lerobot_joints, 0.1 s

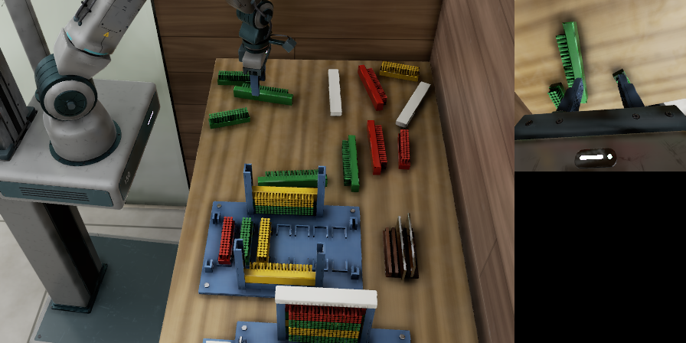R joints -30 38 13 112 -15 32 59, 417 306 898, 0 0 -100, -10 -100 0, 52. Torso joints 565. Base. Camera 636 -889 1928, -13 65 -75, 99 15 -4
{"j1.pos": -30.0, "j2.pos": 37.5, "j3.pos": 13.2, "j4.pos": 112.1, "j5.pos": -15.2, "j6.pos": 32.3, "j7.pos": 59.1, "grip.pos": 47, "t1.pos": 565.0, "forward.pos": 0.0, "left.pos": 0.0, "turn_left.pos": 0.0}

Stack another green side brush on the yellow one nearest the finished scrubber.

{"j1.pos": -34.8, "j2.pos": 40.0, "j3.pos": 12.5, "j4.pos": 108.5, "j5.pos": -14.7, "j6.pos": 33.3, "j7.pos": 63.2, "grip.pos": 47, "t1.pos": 565.0, "forward.pos": 0.0, "left.pos": 0.0, "turn_left.pos": 0.0}
